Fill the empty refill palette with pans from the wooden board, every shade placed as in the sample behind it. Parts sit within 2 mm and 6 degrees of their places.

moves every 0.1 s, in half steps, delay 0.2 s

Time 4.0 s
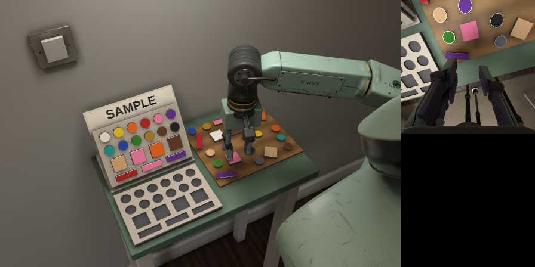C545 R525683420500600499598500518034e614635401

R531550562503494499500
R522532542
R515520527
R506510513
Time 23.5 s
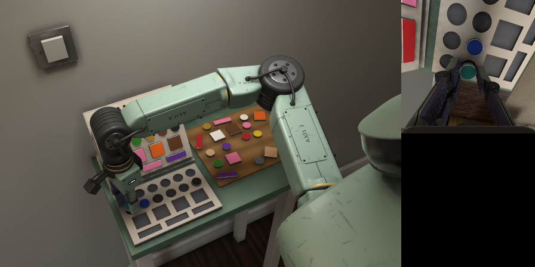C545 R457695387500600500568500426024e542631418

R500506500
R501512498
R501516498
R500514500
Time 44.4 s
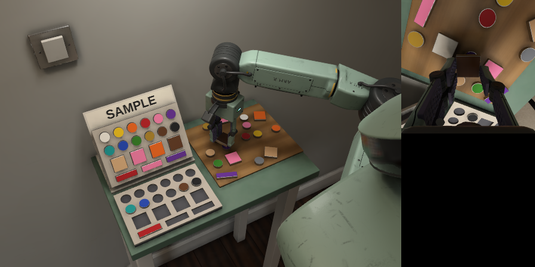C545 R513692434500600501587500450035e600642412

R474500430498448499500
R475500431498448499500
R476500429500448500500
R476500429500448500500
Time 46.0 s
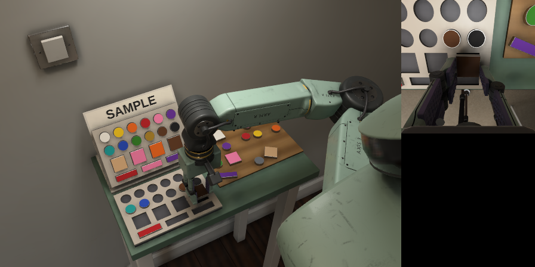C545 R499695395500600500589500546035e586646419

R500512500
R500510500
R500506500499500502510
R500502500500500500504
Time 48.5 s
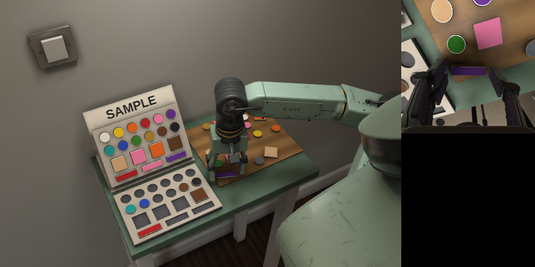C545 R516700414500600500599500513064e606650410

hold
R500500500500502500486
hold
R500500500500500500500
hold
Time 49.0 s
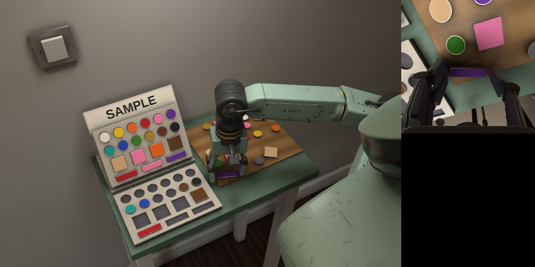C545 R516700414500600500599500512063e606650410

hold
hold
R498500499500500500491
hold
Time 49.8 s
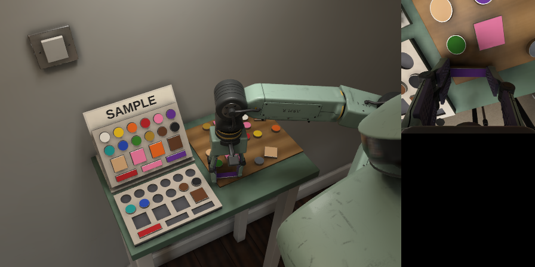C545 R516699414500600500599500512055e606649410

R472474452500480500500
R457480427500472500500
R449490413500466500500
R450502411498464499500
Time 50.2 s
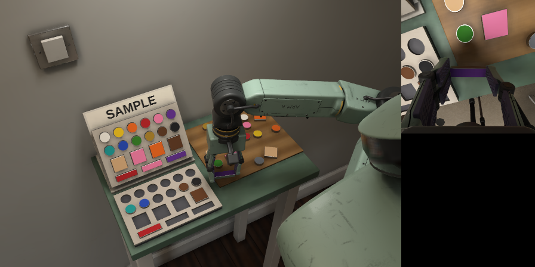C545 R513694409500600500598500519055e603647411

R458512428498470499500
R471516451500480500500
R484514472499490502500
hold
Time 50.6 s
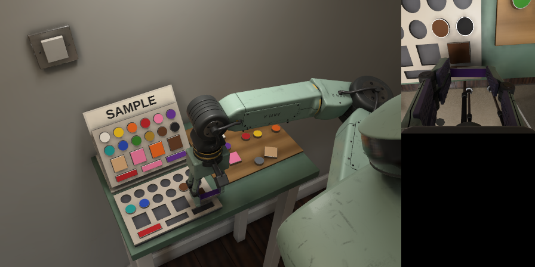C545 R503694392501600500591499542055e589644417

R499502497
hold
R500500500500498500500
hold
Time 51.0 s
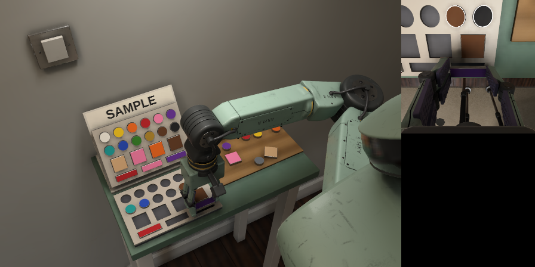C545 R501696388500600500589500546055e586645418

hold
R499506502
R497512501
R497516501
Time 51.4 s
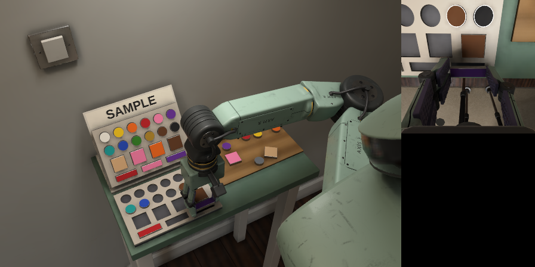C545 R501696388500600500588500547055e586645418

R500514500
R500510500
R500506500500500500510
R500502500500500500505
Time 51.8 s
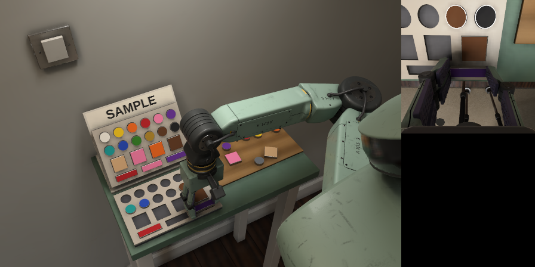C545 R501699388500600500588500547055e586646419

hold
hold
hold
R500490500
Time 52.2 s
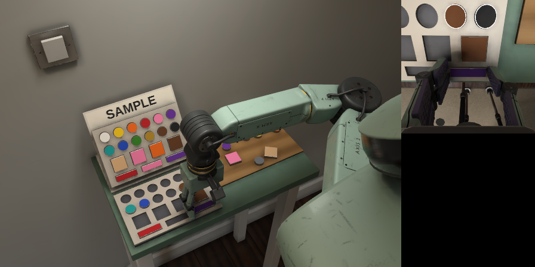C545 R501699388500600500588500547060e586647419

R501480503500502500464
R502476513500508500500
R506476526500518500500
R509482549500530500500
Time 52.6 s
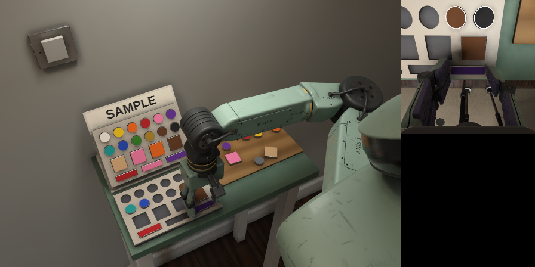C545 R501696389500600500589500546054e586646419

R511488566500540500500
R513494579500550500500
R515498587500556500500
R516500592500558500500
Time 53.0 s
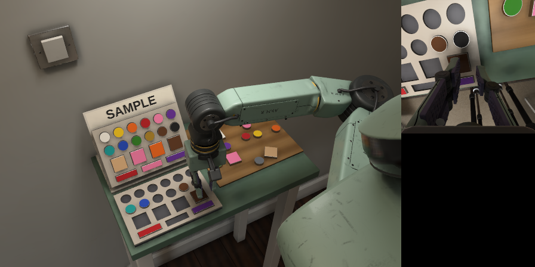C545 R503693399500600500597500524024e590644417

R516500592501558498500
R516500592501558498500
R515500590503558499500
R515500590502558501500
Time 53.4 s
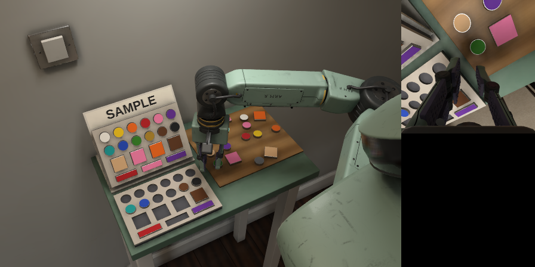C545 R506693418500600499598500482024e596643414

R514500591502558501500
R514500591502558501500
R514500591503556499500
R515500590501556498500
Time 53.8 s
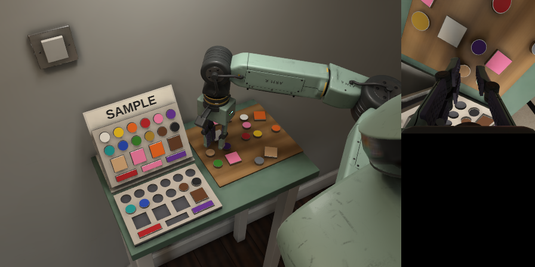C545 R510693440500600499579500439024e596641414

R514500589500556500500
R513506579502550501500
R510512568503542499500
R507516548503530499500
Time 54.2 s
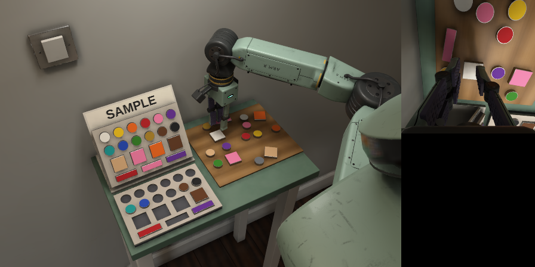C545 R513693456500600499553499415024e593640415

R505516528502518501500
R502510513502510501500
hold
hold
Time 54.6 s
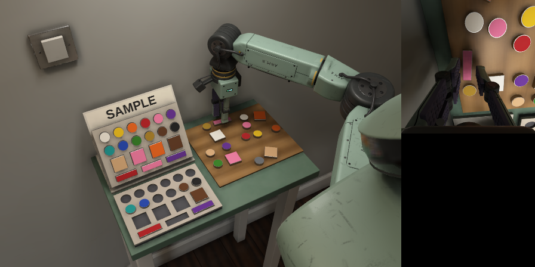C545 R515696465500600499535500406024e591642416

hold
R500508500
R501516503500498500500
R501520503
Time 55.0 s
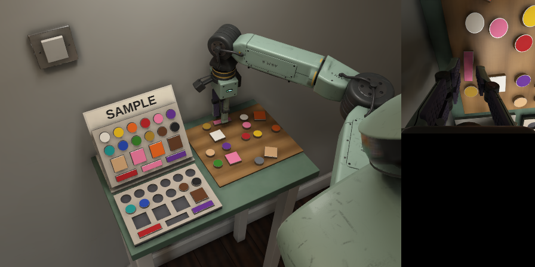C545 R515696465500600500535500406024e591642416

R500516500
hold
hold
hold
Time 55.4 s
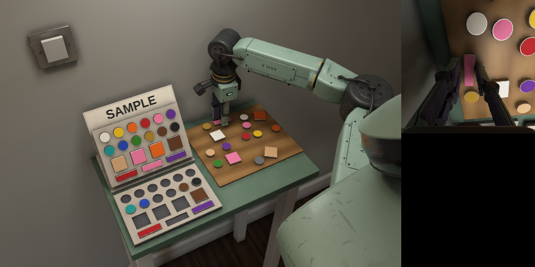C545 R515700465500600500536500407024e591643416

R500500500500500500486
hold
hold
hold
hold
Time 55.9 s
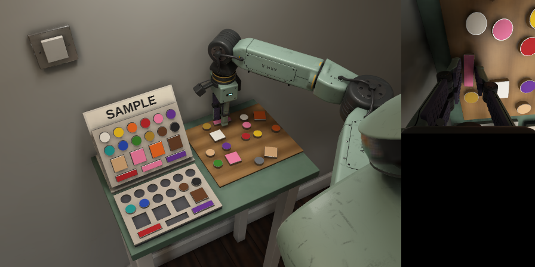C545 R515700465500600500536500407015e591643416

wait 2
R500500500500500500490
R500494500
R500482500
R498472492
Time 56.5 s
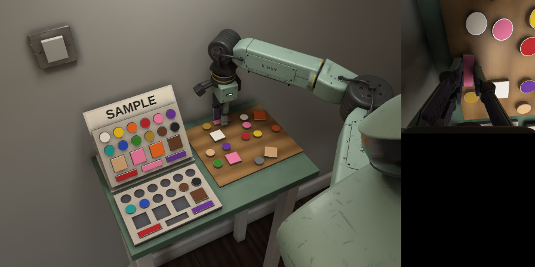C545 R515700465500600500536500407015e591643416

R497470477
R495474456500498500500
R494480434
R489488415498496499500
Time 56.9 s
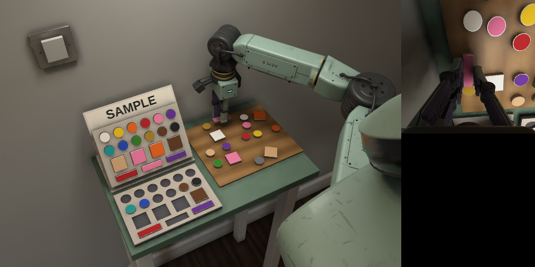C545 R514695462500600500536500407015e592640415

R482494402498496499500
R479498396498496499500e513498494
R477500395498496499500
R475502396498496499500
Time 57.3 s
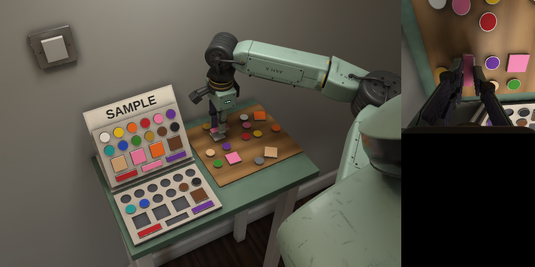C545 R512692447500600501538501407015e596638413

R471500398497496501500
R468500399497496501500
R465500397499496502500
R459500398500496500500
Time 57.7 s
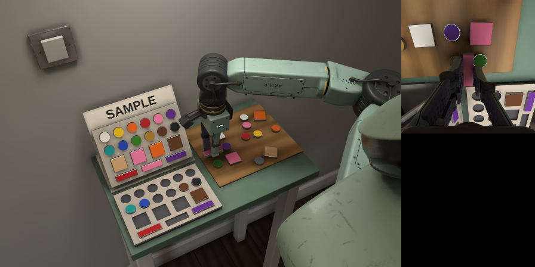C545 R507692425500600501540500409015e596637413

R457500402498496499500
R456500401497496501500
R453500401497496501500
R454502411499496502500
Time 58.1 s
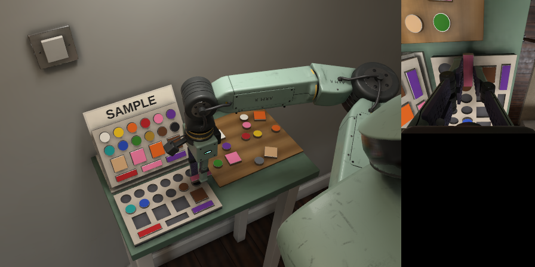C545 R498692404500600501543501410015e588633415

R457508422500496500500
R466514439
R476516461497498501500
R487512479
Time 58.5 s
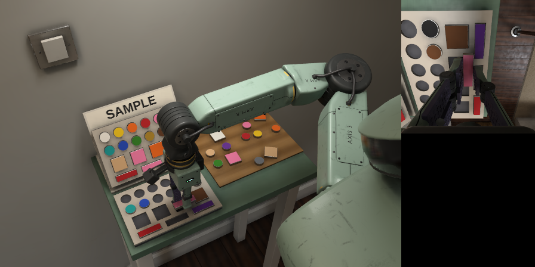C545 R488693384501600501546500411015e570629418

R496506491
hold
hold
R499500502
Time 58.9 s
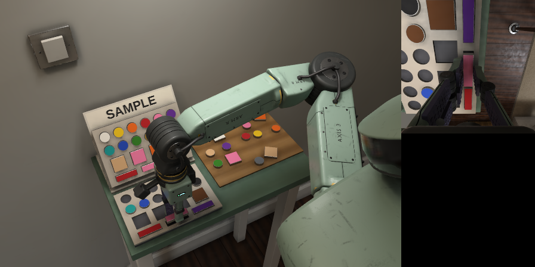C545 R486696380500600500546500411015e567630419

R499504502
R500510500
R500514500
R500514500
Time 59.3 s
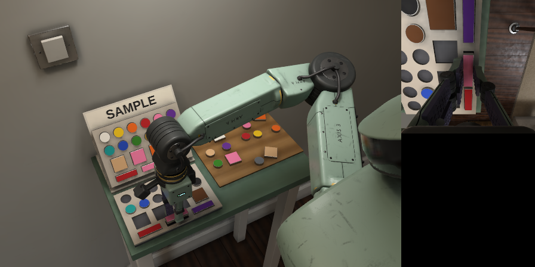C545 R486696380500600499546500411015e567630419

R500512500
R500508500
R500504500500500500510
R500502500500500500505
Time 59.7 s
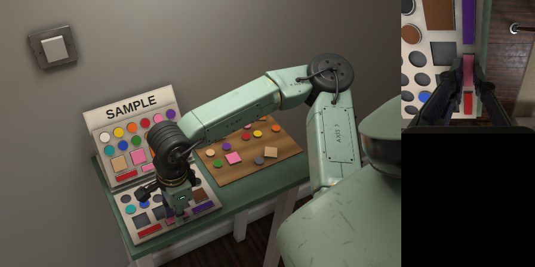C545 R486699380500600500546500411015e567631419

hold
hold
R499496502
R500488500
